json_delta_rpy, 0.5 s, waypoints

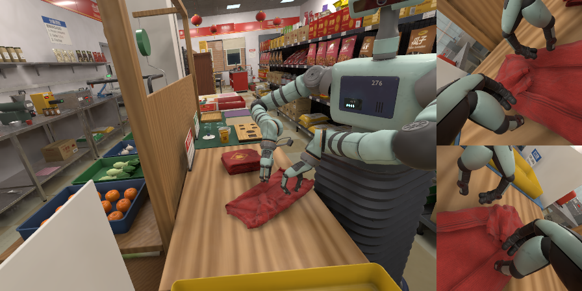R 399 -137 883, 1 0 -100, 82 58 1, 19, tips 13 24 105, 18 55 105, 3 55 105. L 375 -25 884, 1 0 -100, -97 26 0, 19, tips 13 -23 104, 18 -55 105, 3 -55 105. Base. Camera 832 457 1333, -34 -86 -37, -91 41 -10

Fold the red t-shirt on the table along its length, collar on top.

{"right": {"position": {"x": 28.9, "y": 21.9, "z": -3.9}, "rotation": {"roll": 0.0, "pitch": 0.2, "yaw": 5.9}, "grip": 0.00, "thumb": {"thumb_x": 0.1, "thumb_y": 12.1, "thumb_z": 0.1}, "index": {"index_x": 0.0, "index_y": -10.2, "index_z": 0.2}, "middle": {"middle_x": 0.0, "middle_y": -11.6, "middle_z": 0.2}}, "left": {"position": {"x": 28.9, "y": 21.4, "z": 4.4}, "rotation": {"roll": -0.2, "pitch": 0.3, "yaw": -2.5}, "thumb": {"thumb_x": 0.1, "thumb_y": 0.2, "thumb_z": 0.0}, "index": {"index_x": 0.0, "index_y": -0.1, "index_z": 0.0}, "middle": {"middle_x": 0.0, "middle_y": -0.1, "middle_z": 0.0}}, "base": {"forward": -0.1, "left": -0.1, "turn_left": 0.0}}
